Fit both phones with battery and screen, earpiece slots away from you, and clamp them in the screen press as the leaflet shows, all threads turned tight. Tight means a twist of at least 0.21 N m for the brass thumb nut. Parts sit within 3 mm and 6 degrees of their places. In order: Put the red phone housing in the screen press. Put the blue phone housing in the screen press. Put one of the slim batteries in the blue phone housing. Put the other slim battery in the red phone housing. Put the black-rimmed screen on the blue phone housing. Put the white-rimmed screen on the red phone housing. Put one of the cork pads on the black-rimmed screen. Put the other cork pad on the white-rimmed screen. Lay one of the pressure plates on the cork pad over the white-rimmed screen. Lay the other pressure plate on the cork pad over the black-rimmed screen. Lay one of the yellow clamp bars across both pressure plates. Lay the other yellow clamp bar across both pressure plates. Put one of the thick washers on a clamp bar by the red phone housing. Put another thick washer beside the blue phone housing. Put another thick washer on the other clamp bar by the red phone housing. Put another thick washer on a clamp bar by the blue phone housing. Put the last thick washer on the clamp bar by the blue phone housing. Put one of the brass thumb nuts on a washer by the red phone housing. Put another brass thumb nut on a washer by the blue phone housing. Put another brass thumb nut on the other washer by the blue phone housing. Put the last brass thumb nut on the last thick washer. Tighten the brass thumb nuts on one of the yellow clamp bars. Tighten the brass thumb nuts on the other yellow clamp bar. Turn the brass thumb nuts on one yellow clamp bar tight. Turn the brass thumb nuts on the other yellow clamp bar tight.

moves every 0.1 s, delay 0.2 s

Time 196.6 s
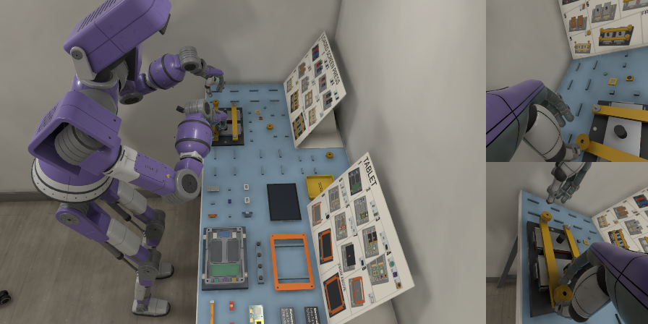C547 R471765529500600500555500583021t515529625i523565625m506564625r490543556e451732434 L469752576499600500432499427033t515477624i524429625m506429625r490460566e387740563

Rt500499500m500502500 L518495461500519499500e513498505
R500498500t500498500i500502500m500502500 L519495458500521499500
R500485500t500498500i500503500m500503500 L516495464500518500500
R500471500t500495500i500505500m500505500r500499501e513486501 L511496475500513500500
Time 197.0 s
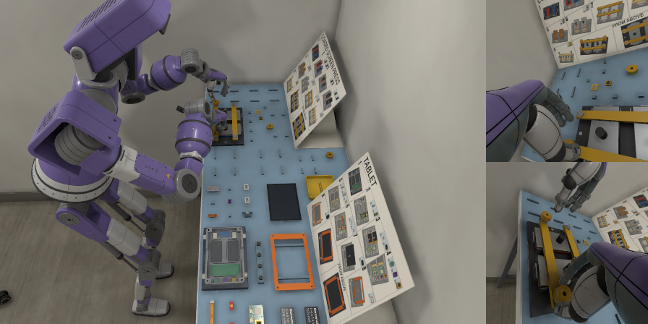C547 R471765529500600500555500583024t515527625i524566625m507565625r490543556e451732435 L475751564500600500418500443033t515477624i524429625m506429625r490460566e392740564

R501467500r500499505e519479501 L506498487
R500473500i500502500m500503500r500497506e516482501 L502500495
R500485500500499501500r500498507
R500494500t501500499r500499505
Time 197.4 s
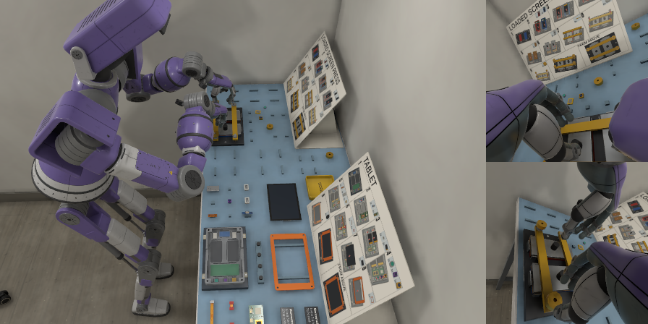C547 R471755529500600500555500583034t514522625i524571625m506570625r490542559e456725435 L479750556500600501410500456033t515477624i524429625m506429625r490460566e395740565

hold
R500500500r500500502
B500500501
B502500508
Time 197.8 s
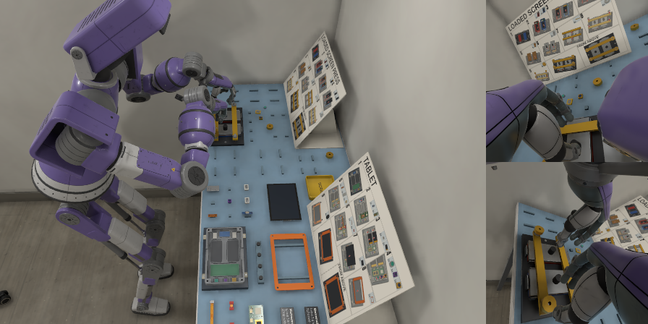C547 R471752529499600500554500584034t515522624i524571625m507571625r490540565e457725435 L479750555500600501410500456033t515477624i524429625m506429625r490460566e395740565

B506501521
B511501537
B516502551
B519502562
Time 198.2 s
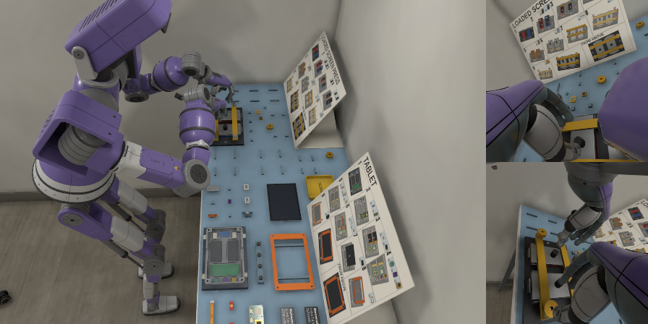C547 R470752533499600500550500587034t515522624i524571625m507571625r490540566e461725439 L476750561500600500413500451033t515477624i524429625m506429625r490460566e392740565

B521503571
B521503575
B522504578
B522504576
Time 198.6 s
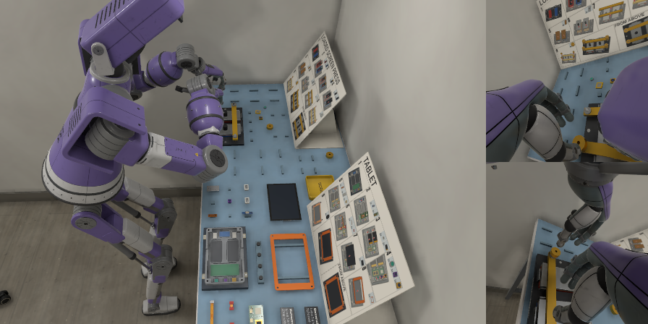C547 R465752550499600500533500595034t515522624i524571625m507571625r490540566e474725456 L466750578500600500424500435033t515477624i524429625m506429625r490460566e383740567

B520503569
B517502559
B514502547
B510501534
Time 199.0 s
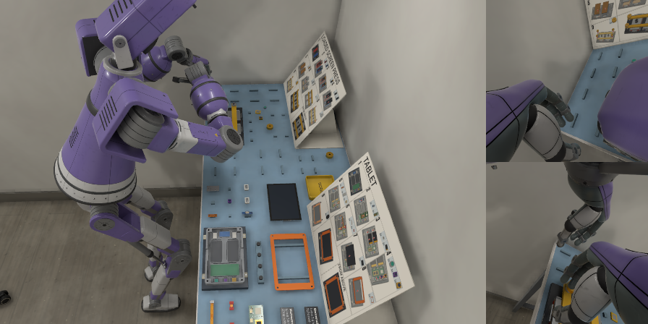C547 R457752566499600500513500599034t515522624i524571625m507571625r490540566e484725476 L452750594500600500438500421033t515477624i524429625m506429625r490460566e372740566

B505500518
hold
hold
hold
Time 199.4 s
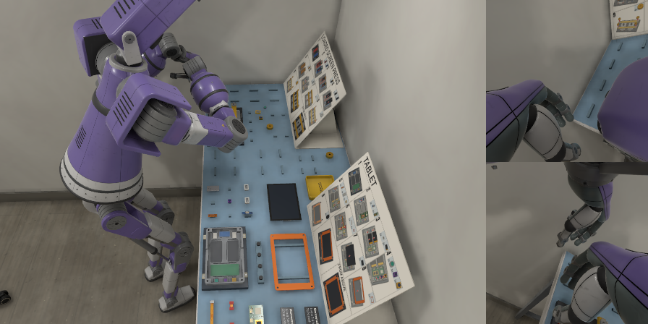C547 R453752571499600500506500600034t515522624i524571625m507571625r490540566e486725483 L446750598500600500443500418033t515477624i524429625m506429625r490460566e369740565

hold
R502500499500501500500t500499500i500501500m500502500
R512501490500507500500t500498500i500502500m500503500
R525502480500514500500
